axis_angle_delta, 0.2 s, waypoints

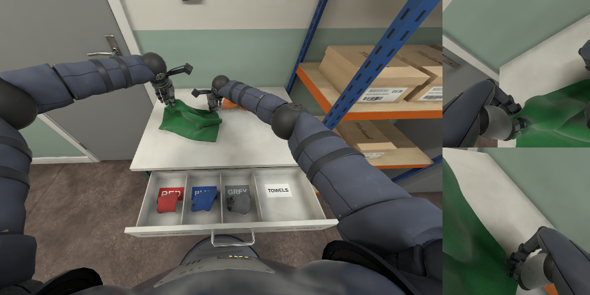R 763 -15 817, 2 0 -100, 97 22 2, 0, tips 14 36 124, 22 50 126, 7 50 126, -13 47 121, -28 49 109. L 702 159 919, 0 0 -100, -98 -20 0, 2, tips 17 -36 125, 21 -54 127, 1 -52 126, -13 -47 122, -28 -49 109. Base. Head -5 52. Camera 124 -6 1309, 61 -5 -79, -9 -100 0

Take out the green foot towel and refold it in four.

right position: -0.2 -0.4 0.5; rotation: -0.09 0.77 -0.64 0.5; thumb: 0.6 3.6 -1.9; index: -0.4 -2.3 -1.1; middle: -0.2 -1.0 -0.6; ring: 0.0 0.0 0.0; little: 0.0 0.0 0.0
left position: 0.6 0.1 -0.1; rotation: -0.14 0.63 -0.76 0.1; gripper: 0.0; thumb: 0.2 -3.9 -2.0; index: -0.2 2.6 -1.2; middle: 0.3 1.1 -0.6; little: 0.0 0.0 0.0
base: 0.0 0.0 0.0
head: 0.1 0.0
